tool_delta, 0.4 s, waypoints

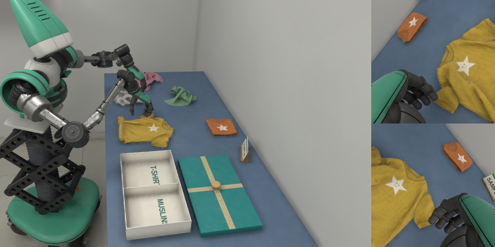R -173 802 1383, -16 98 -9, 84 18 50, 47, tips 15 15 124, 21 77 125, 4 78 125, -13 78 122, -28 80 109. L -228 804 1636, -19 98 2, -98 -19 11, 47, tips 15 -16 125, 21 -78 126, 4 -78 125, -13 -78 121, -27 -80 109. Base. Camera 990, 4 52 85, 100 -7 0

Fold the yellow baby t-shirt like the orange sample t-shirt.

R525566640479499502499t500500500m500500500r500499500l500500500 L529457641521502471501t500500500i500500500m500500500l500500500 B500500500
